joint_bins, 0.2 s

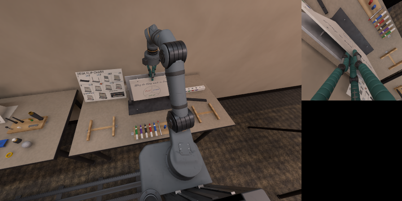R joints 8 -17 29 72 -28 94 -111, 617 39 343, 0 0 -100, -100 -2 0, 12. Torso joints 817. Base. Camera 14 156 863, 60 -11 -79, -17 -98 0

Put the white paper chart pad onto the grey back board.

127 130 132 121 126 131 126 0 128 128 128 128
